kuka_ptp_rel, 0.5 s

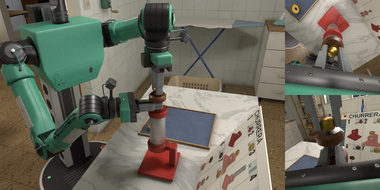R joints 36 2 -11 101 59 -59 148, 704 -14 252, 56 83 -3, 83 -56 1, 11. L joints 106 3 -88 52 -79 102 115, 702 -15 309, 0 0 -100, 90 -43 0, 24. Torso joints 563. Base. Camera 1165 -476 633, -67 58 -47, 67 74 -3

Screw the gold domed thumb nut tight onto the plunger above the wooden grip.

R: GRIP(0.0)
L: PTP_REL {A1 -0.88, A2 -0.19, A3 2.11, A4 -0.13, A5 -2.11, A6 1.25, A7 -57.86}
L: GRIP(0.8)
